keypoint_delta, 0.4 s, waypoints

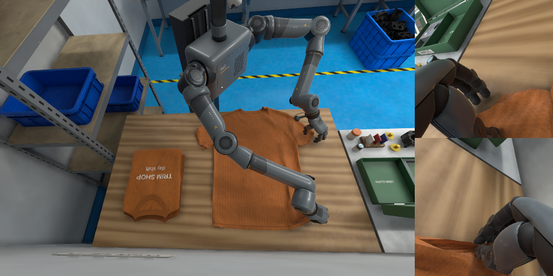R 390 936 110, -3 100 1, 95 3 -32, 0, tips 17 44 121, 24 58 125, 6 55 124, -13 50 121. L 493 935 499, 0 100 0, -72 0 69, 45, tips 16 -16 123, 26 -78 125, 6 -78 125, -15 -78 121. Base. Camera 957, -7 87 48, 100 8 0

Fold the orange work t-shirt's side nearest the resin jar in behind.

R502500499496499503496500503t505531481i498474488m500488494r500501500 L500502500503501497496501503t500499500i500500500m500501500r500501500
